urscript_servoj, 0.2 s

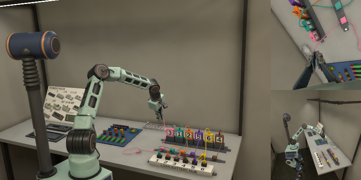R joints -31 43 -47 87 -122 -47 -127, 700 48 1015, 43 16 -89, -90 4 -43, 5. Torso joints 361. Base. Camera -632 -895 1644, 73 63 -26, 64 -77 -6
servoj([-0.5360, 0.7446, -0.8142, 1.5119, -2.1252, -0.8195, -2.2089])
rq_move(246)
set_torso([0.361])
set_base([0.000, 0.000, 0.0000])

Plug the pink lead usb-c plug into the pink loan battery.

servoj([-0.5682, 0.8793, -0.9208, 1.3060, -2.3271, -0.9345, -2.0749])
rq_move(255)
